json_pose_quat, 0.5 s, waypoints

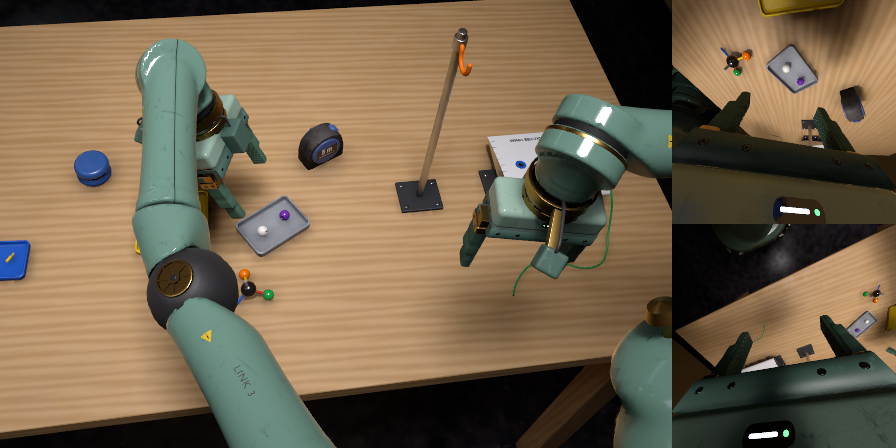R 414 36 268, 2 6 -100, 10 99 6, 95. L 635 339 130, -13 -40 -91, 95 -32 1, 89. Camera 18 312 962, 54 -9 -83, -8 -99 6
{"right": {"position": [0.414, 0.036, 0.268], "rotation": [0.007, 0.053, 0.998, 0.031], "gripper": 0.095}, "left": {"position": [0.635, 0.339, 0.130], "rotation": [0.128, 0.795, 0.568, -0.171], "gripper": 0.089}}

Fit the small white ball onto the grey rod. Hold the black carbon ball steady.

{"right": {"position": [0.434, 0.090, 0.239], "rotation": [0.017, 0.210, 0.968, 0.136], "gripper": 0.027}, "left": {"position": [0.634, 0.337, 0.120], "gripper": 0.019}}
